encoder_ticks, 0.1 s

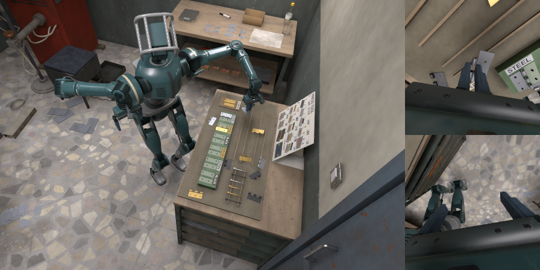R joints 19 118 16 126 -47 100 -141, 257 -328 350, 0 0 -100, 0 -100 0, 110. L joints 111 80 -123 102 -87 75 3, 404 438 82, 2 -5 -100, -30 -95 4, 10. Torso joints 418. Base. Camera 1074 -604 1317, -44 42 -79, 64 77 5
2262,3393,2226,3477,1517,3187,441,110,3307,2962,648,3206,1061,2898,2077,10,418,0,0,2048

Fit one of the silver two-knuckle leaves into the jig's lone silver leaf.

2263,3392,2225,3477,1516,3187,441,110,3298,2959,659,3333,1020,2907,2425,0,418,0,0,2048
